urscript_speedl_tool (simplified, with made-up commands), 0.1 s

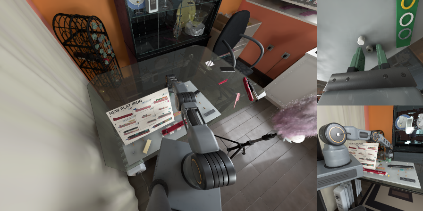R 92 800 630, 0 100 0, -98 0 19, 31. Base. Head 12 58. Camera 828, 0 85 53, 100 0 0

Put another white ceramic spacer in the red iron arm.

speedl(in_tool([0.000, 0.000, 0.000, 0.00, 0.00, 0.00]), a=5)
rq_move(178)
set_base([0.000, 0.000, 0.00])
set_head([0.00, 0.00])
